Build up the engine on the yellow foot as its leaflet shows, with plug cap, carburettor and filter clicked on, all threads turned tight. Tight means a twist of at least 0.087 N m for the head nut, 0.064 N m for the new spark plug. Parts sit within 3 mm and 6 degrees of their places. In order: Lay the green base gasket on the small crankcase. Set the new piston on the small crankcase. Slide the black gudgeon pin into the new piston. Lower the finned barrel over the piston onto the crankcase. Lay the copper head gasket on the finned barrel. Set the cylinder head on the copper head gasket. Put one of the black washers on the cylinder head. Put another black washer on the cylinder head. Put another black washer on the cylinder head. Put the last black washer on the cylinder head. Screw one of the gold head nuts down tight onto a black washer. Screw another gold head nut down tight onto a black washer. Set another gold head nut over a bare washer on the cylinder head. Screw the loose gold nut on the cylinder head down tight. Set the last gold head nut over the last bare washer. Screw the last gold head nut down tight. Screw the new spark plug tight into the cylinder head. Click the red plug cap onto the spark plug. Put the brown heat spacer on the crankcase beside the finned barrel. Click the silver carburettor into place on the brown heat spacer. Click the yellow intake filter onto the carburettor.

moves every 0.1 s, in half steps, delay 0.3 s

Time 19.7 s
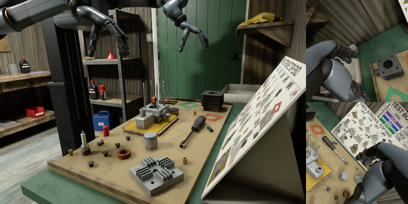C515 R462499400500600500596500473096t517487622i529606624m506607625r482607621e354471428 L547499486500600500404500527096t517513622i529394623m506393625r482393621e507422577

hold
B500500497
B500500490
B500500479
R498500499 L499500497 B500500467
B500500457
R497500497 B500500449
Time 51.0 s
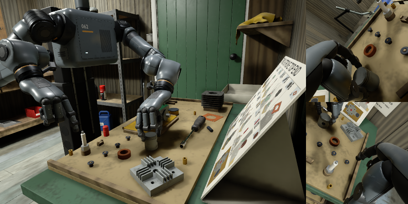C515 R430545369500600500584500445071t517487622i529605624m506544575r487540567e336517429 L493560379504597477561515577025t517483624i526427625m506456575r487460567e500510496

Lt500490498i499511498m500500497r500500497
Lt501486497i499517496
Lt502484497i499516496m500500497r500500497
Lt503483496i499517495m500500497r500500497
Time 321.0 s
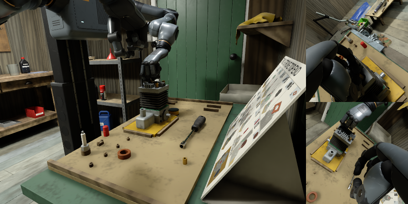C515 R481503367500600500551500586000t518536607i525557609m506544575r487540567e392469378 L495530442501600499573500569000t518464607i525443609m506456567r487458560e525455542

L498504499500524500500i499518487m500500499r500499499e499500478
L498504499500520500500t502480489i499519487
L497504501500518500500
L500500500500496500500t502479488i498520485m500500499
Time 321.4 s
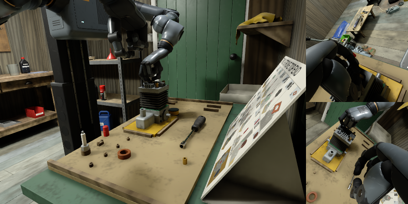C515 R481503367500600500551500586000t518536607i525557609m506544575r487540567e392469378 L495530442500600500591500542000t519464607i525443609m506455566r487458559e525456534

hold
Lt503478487
Lt503477486i498521483r500500499
hold
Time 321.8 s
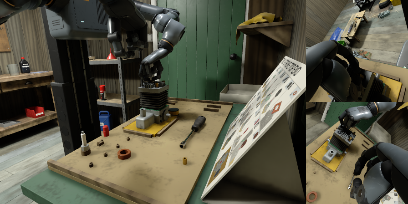C515 R481503366500600500551500586000t518536607i525557609m506544575r487540567e392469378 L494530442500600499593500537000t518464607i525443609m506455565r486457558e525456533

Lt502483491i499516489
Lt501495498i500505497r500500501
Lt500501500i500499500
Lt500502500
Lt500503500i500497500
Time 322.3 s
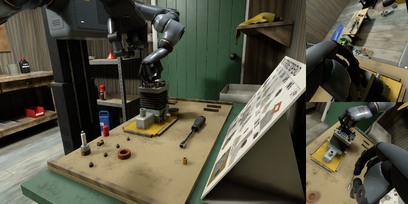C515 R481503367500600500551500586000t518536607i525557609m506544575r487540567e392469378 L495530442500600499592500539000t518464607i525443609m506455565r486457557e525456533

hold
Lt500501500i500498500m500500501r500500501
Lm500501505r500502504
Lm500501507r500501505
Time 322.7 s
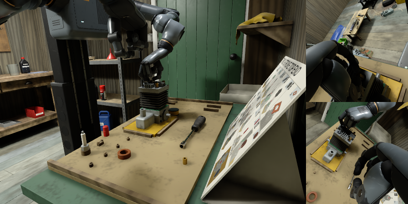C515 R481503367500600500551500586000t518536607i525557609m506544575r487540567e392469378 L494530442500600499592500539002t518466607i525441609m506455565r487457558e525456533

Lm500501507r500501505
Lm500500505r500501504
Lr500501503
hold
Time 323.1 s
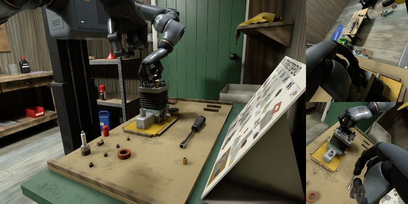C515 R481503367500600500551500586000t518536607i525557609m506544575r487540567e392469378 L494530442500600499592500539002t518467607i525440609m506456570r487459562e525456533

R502502501500502500500t499497500i500503500 L502498501m500500501r500500501
R508516497500510500500t500493500i501507500 L504492506r500500501
R519536493500520500500t500494500 L509484513500496500500
R532562488500536500500 L523474532500488500500
R544584485500548500500 L539470555500478500500
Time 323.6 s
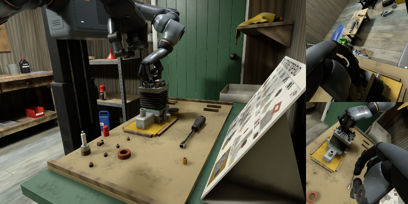C515 R481503367500600500552500586000t517535607i525557609m506544575r487540567e392469378 L495530442500600499592500539002t518467607i525440609m506456574r487460566e525456533

R552598482498556499500 L555476576500468500500
R555602481498560499500 L563484588501460503500e487456606
R557604482498562499500 L567490590501454503500
R555606481498562499500 L569492589500452500500
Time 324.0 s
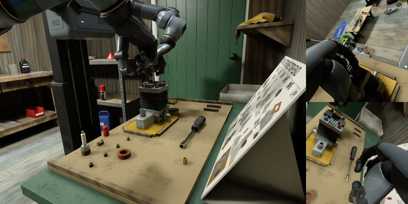C515 R488516364500600501571500571008t517529607i525564609m506544575r487540567e394474380 L499525449501600499588500547002t518467607i525440609m506457575r487460567e526452543

R554606478498562499500 L567494584500456500500
R556604479496560498500 L562494577502462501500
R555600481496558498500 L547496557502474501500
R550592483496554498500 L532496537500486500500
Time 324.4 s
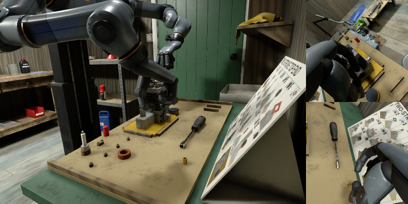C515 R501541359499600501596501528008t517529607i525564609m506544575r487540567e401485388 L516522470500600499565501576002t518467607i525440609m506457575r487460567e519441570

R536570488496540498500 L515498516
R524544491496526498500
R511520494
R503504499498504499500
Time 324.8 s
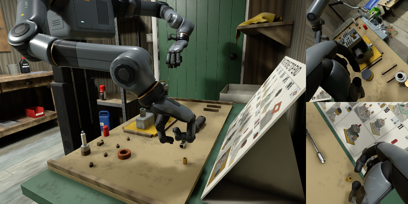C515 R511561355499600501599501488008t517529607i525564609m506544575r487540567e413490397 L525521481500600499551501586002t518467607i525440609m506457575r487460567e515436577

hold
R500500500
hold
hold
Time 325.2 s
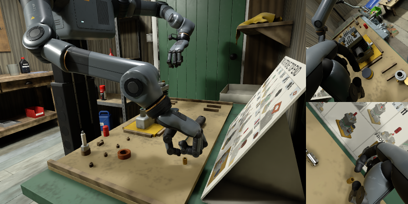C515 R514565354500600501598501480008t517529607i525564609m506544575r487540567e416491399 L524521481500600499552501586002t518467607i525440609m506457575r487460567e515436577

R500510500 L500500500
R500520500
R500522500
R500518500
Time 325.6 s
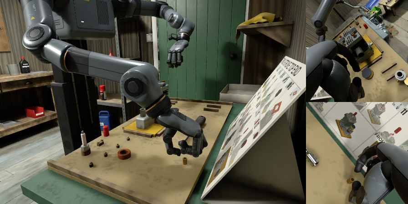C515 R514565354500600500598501480008t517529607i525564609m506544575r487540567e416491399 L525521481500600499552501586002t518467607i525440609m506457575r487460567e515436577

R500510500
hold
hold
Rt500503500i500497500
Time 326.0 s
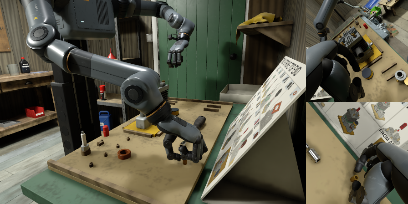C515 R514569354499600500598501480008t517529607i525564609m506544575r487540567e418491400 L524521481500600499552501586002t518467607i525440609m506457575r487460567e515436577

Rt500505500i500495500
Ri500495500
Ri500495500
Rt500502500i500495500
Rt500502500i500495500
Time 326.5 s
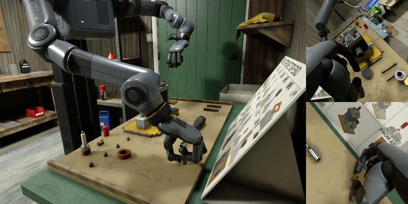C515 R514570354500600500598500480004t517532607i525561609m506544575r487540567e419491400 L524521481500600499552501586002t518467607i525440609m506457575r487460567e515436577

Rt500499499i500499499m500500499r500500499
Rt501502498i500497497m500500497r500500498
Rt501505497i500496496r500500497
Rm500500497r500500497
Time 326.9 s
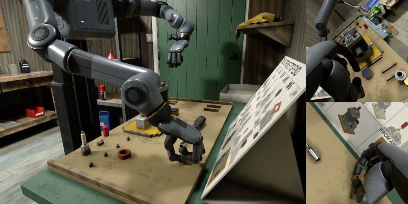C515 R514570354500600500598500480000t517534608i525556610m506544575r487540567e419491400 L524521481500600499552501586002t518467607i525440609m506457575r487460567e515436577

R500500500t501506498i500495498m500500497r500500497
Rm500500497r500500497
Rm500500497r500500497
Ri500494497m500500497r500500497
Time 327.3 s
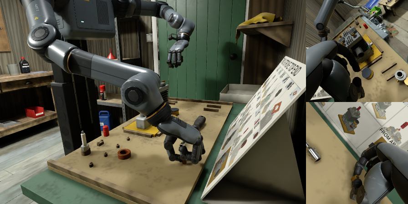C515 R514570354500600500598500480000t517534607i525556608m506544571r487540564e419491400 L525521481500600499552501586002t518467607i525440609m506457575r487460567e515436577

hold
R500498500m500500497r500501497
R500492500
R498484505
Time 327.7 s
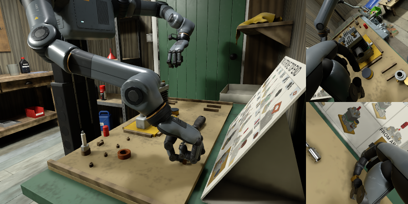C515 R514570354500600500598500480000t517534607i525556609m506544568r487540560e419491400 L524521481500600499552501586002t518467607i525440609m506457575r487460567e515436577

R492470523501492498500m500501498r500501499
R483454543501482498500
R476440566500472500500
R469432587500464500500
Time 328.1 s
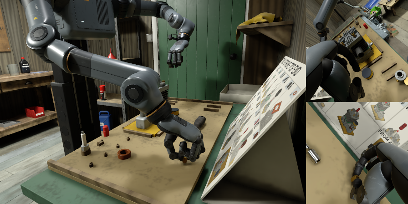C515 R514568354500600500598500480000t517534607i525556609m506544565r487541557e417491400 L525521481500600499552501586002t518467607i525440609m506457575r487460567e515436577

R467428597500460500500
R466426599502458501500
R464426598501458503500
R463426600502456501500
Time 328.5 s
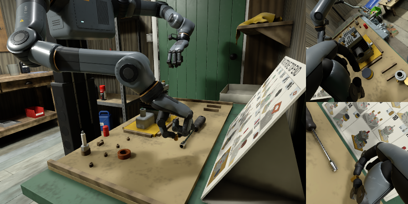C515 R509556367500600499600500498000t517534607i525556609m506545564r487542557e403493397 L524521481500600499552501586002t518467607i525440609m506457575r487460567e515436577

R464428602504456502500
R464434602503458503500
R462440608501458503500
R463452610502460501500
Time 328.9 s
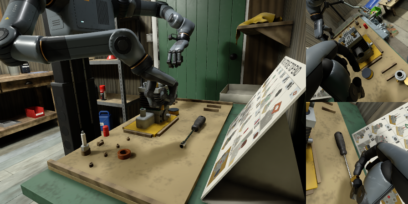C515 R502540388501600499596500529000t517534607i525556609m506545564r487542557e391491394 L525521481500600499552501586002t518467607i525440609m506457575r487460567e515436577

R463468610502466501500
R467484606504474502500
R476496581502486501500
R484502554502494501500
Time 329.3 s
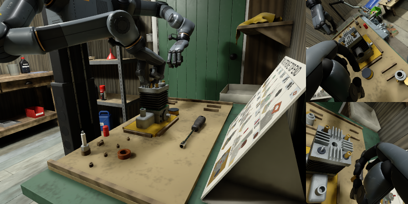C515 R493527414501600499581500558000t517534607i525556609m506545564r487542557e387489392 L524521481500600499552501586002t518467607i525440609m506457575r487460567e515436577

R492504527
hold
hold
hold
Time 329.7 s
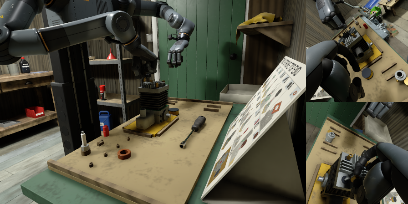C515 R489526429500600499576500566000t517534607i525556609m506545564r487542557e386490393 L524521481500600499552501586002t518467607i525440609m506457575r487460567e515436577

hold
R498502499503500493500
R496504498505500485500
R496508498
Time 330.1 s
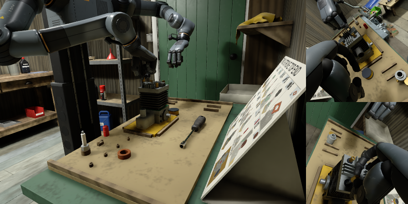C515 R488526430500600500575500566000t517534607i525556609m506545564r487542557e386491394 L524521481500600499552501586002t518467607i525440609m506457575r487460567e515436577

R498510499
R500512500501500498500
R502510501
R500512500
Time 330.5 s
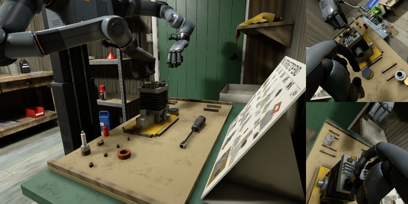C515 R488528429507600502575494566000t517534607i525556609m506545564r487542557e382491395 L524521481500600499552500586002t518467607i525440609m506457575r487460567e515436577

R500510500
R500506500
R500502500
hold
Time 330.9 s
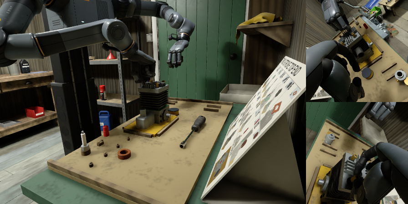C515 R488530430507600502575493566000t517534607i525556609m506545564r487542557e381492396 L525521481500600499552501586002t518467607i525440609m506457575r487460567e515436577

hold
Rt501503499i500497498
Rt500500501i500499500
Rt500499500i500501500
Rt500498500i500502500
Rt500498500i500502500
Rt500498500i500502500
Rt500499500m500500501
Rt500501500i500502500m500499505r500499505
R498496499m500500506 L496502494500492500500t500501500
R499490497t500501500m500500506r500499505 L488502483502482501500
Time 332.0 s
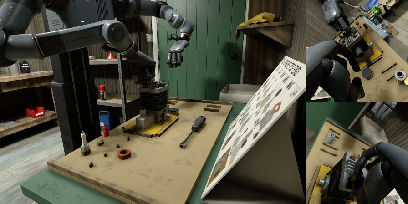C515 R488531429507600502575493566003t517532607i525558609m506545564r487542557e381492396 L524521481500600499552501586002t518467607i525440609m506457575r487460567e515436577

R495486487t500501500i500499500m500500507r500499506 L475504469502470501500
R488480473500498500500t501503499i500497498m500499504r500499504 L466506454501458498500
R482480463t500502500i500498500m500500503r500500503 L459506446499452497500
R476482447499494502500t500501500i500497499 L452506441498450499500
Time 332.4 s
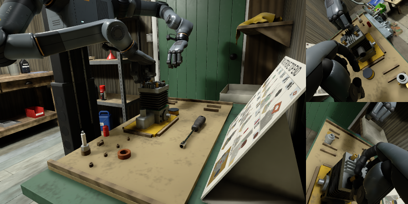C515 R488529428508600502575493566003t517533607i525560609m506544572r487540564e381491395 L522522477500600501540500591003t518468607i525440609m506457575r487460567e515437577

R469486438498490504500t500502499i500497499m500500499r500500499 L451508440498448499500e500580487
R468488430498490504500t500499500i500500501m500500501r500500501 L453508439498446499500e494604480
R462488419498486504500t500501500i500498500m500500499r500499500 L449508433498436499500e490622460
R455488407498482505500t500500501i500501501m500500501r500500501 L443510423498428499500
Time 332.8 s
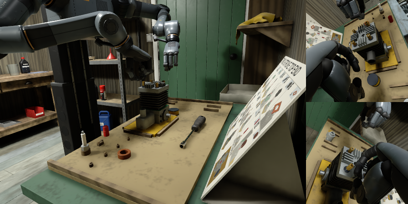C515 R484525420507600502573494568000t517535607i525558609m506544575r487540566e378487392 L514523467500600501510499599003t518468607i525440609m506457575r487460567e516442575

R452490399498480505500 L440510415499422497500
R453492397498480505500i500501500 L439510413499422497500
R456494399498480505500 L439510417499424497500e459606360
R460494405498480504500 L443508423501428498500e450580358
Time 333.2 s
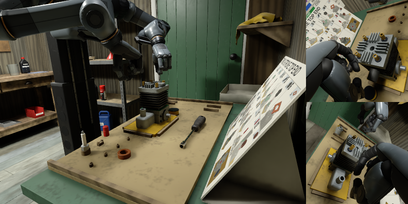C515 R475522402504600501565497576000t517535607i525557609m506544574r487540567e372478387 L503525452499600500463499593003t518468607i525440609m506457575r487460567e514466566

R472496428500486504500 L454506442501446498500
R482498452500492504500 L467504463501464498500
R491498476498496504500 L483502484501480498500
R498498495497498501500
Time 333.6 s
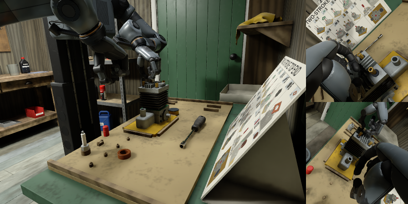C515 R465521380501600501553499585000t517535607i525557609m506544575r487540567e371471383 L490527434499600500419500558003t518468607i525440609m506457575r487460567e503492533

L502500501
hold
hold
hold
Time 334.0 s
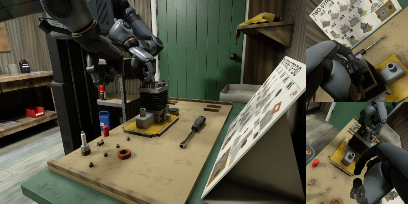C515 R464521377500600500551500586000t517535607i525557609m506544575r487540567e372470382 L488527431500600500414500550003t518468607i525440609m506457575r487460567e500494528

hold
L500500500
hold
hold
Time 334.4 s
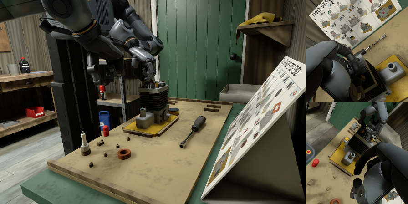C515 R464521377500600500551500586000t517535607i525557609m506544575r487540567e372470382 L488527431500600500414500551003t518468607i525440609m506457575r487460567e500494528

hold
Le492508503
L498500499e468526507
Le448540509
Le440542510
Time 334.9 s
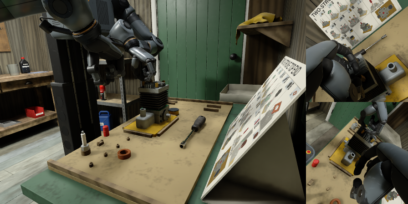C515 R464521377500600500551500586000t517535607i525557609m506544575r487540567e372470382 L488527431500600500414500551003t518468607i525440609m506457575r487460567e500494528

L499502502e437540508
Le451528506
hold
hold
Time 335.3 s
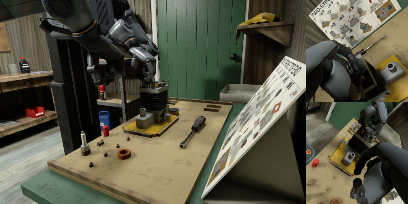C515 R464521377500600500551500586000t517535607i525557609m506544575r487540567e372470382 L488527431500600500414500551003t518468607i525440609m506457575r487460567e491500529

L502500501500498500500
R500500500 L501502503500480500500
L499504502498460499500
L496504500498446499500
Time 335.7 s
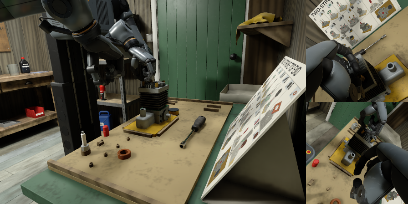C515 R464521377500600500551500586000t517535607i525557609m506544575r487540567e372470382 L488527431500600500414500551003t518468607i525440609m506457575r487460567e485504530

L497506501501442498500
L499510502501456498500
L499512502500474500500t500497500i500503500
L501510503500488500500t500495500i500505500
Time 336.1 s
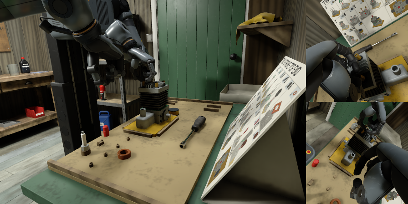C515 R464521377500600499551500586000t517535607i525557609m506544575r487540567e372470382 L488528432500600499402500522003t518468607i525440609m506457575r487460567e476506522

Lt500498500i500505499
Lt500501500i500503500
Lt500498499i500502499m500500499r500500499
Lt501494497i500504497m500500497r500500497
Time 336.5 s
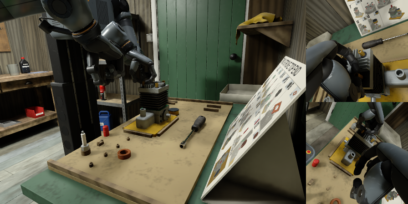C515 R464521377500600500551500586000t517535607i525557609m506544575r487540567e372470382 L488530432500600499400500504000t518466608i525442609m506457575r487460567e473507520

L500500500500508500500t501491496i500506496
L503500499500548500500t501492497m500500497r500500497e542494539
L503500497500594500500m500500497r500500497
L505500498499616502500m500500497r500500497
